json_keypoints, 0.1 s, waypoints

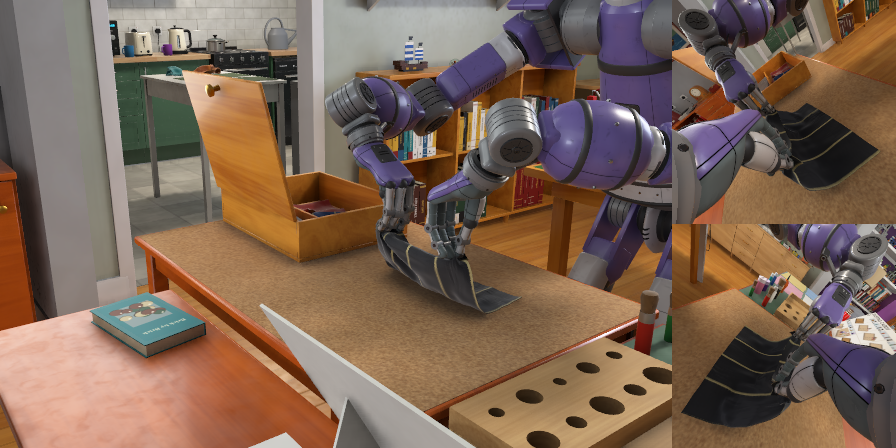R 549 -97 896, 1 0 -100, -1 100 0, 0, tips 17 44 124, 22 57 125, 2 47 125, -12 47 122. L 548 58 895, 0 0 -100, 0 100 0, 0, tips 18 -46 125, 20 -60 125, 4 -49 127, -13 -48 122. Base. Camera 1250 754 1239, -54 -79 -30, -82 57 -1
{"right": {"points": [547.8, -96.5, 1015.8, 548.8, -106.9, 895.8, 548.6, -86.9, 895.8], "thumb": [16.6, 43.7, 123.9], "index": [22.2, 57.4, 125.4], "middle": [2.3, 47.2, 124.9], "ring": [-12.2, 47.2, 121.9]}, "left": {"points": [547.4, 58.6, 1014.6, 547.8, 68.2, 894.6, 547.8, 48.2, 894.7], "thumb": [17.5, -45.7, 124.5], "index": [20.3, -59.7, 125.2], "middle": [4.4, -49.2, 126.6], "ring": [-12.7, -48.1, 121.9]}, "base": [0.0, 0.0, 0.000]}

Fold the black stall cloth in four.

{"right": {"points": [527.1, -101.0, 1006.6, 527.1, -110.4, 886.6, 527.1, -90.4, 886.7], "thumb": [18.7, 69.3, 111.3], "index": [20.1, 42.7, 119.4], "middle": [4.7, 39.7, 120.4], "ring": [-12.2, 47.5, 121.8]}, "left": {"points": [521.2, 55.2, 1007.7, 521.6, 65.8, 887.7, 521.4, 45.8, 887.6], "thumb": [18.8, -73.5, 111.0], "index": [19.7, -45.0, 119.8], "middle": [5.0, -38.6, 120.8], "ring": [-12.7, -48.3, 121.9]}}
